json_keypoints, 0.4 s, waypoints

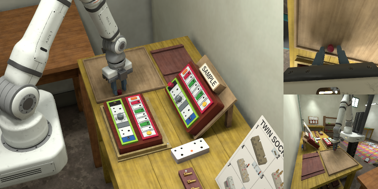R 426 253 26, 0 0 -100, 94 35 0, 32. Base. Camera 177 -1162 1225, 18 74 -65, 96 -28 -6
{"arm": {"points": [426.2, 252.4, 146.4, 401.1, 243.5, 26.5, 450.1, 261.9, 26.3]}, "base": [0.0, 0.0, 0.000]}

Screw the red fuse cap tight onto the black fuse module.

{"arm": {"points": [425.9, 253.1, 144.2, 404.4, 245.5, 24.2, 446.4, 261.3, 24.1]}, "base": [0.1, 0.0, 0.000]}
